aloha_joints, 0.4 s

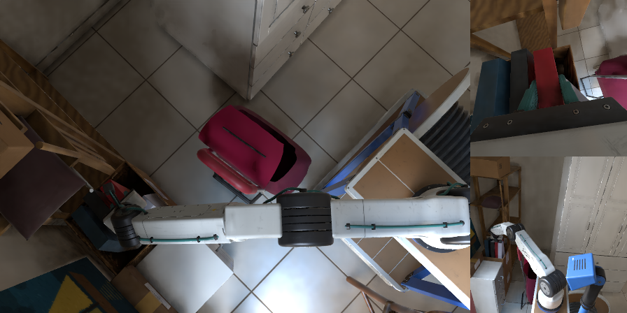R joints 44 63 58 -29 43 -115, 807 -680 790, 0 -46 -89, -100 1 0, 40. Camera 639 -394 2151, -11 -11 -99, -70 71 0
[0.764, 1.106, 1.010, -0.505, 0.748, -2.003, 0.36]

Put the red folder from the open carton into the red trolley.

[0.754, 1.081, 1.020, -0.502, 0.768, -2.000, 0.00]
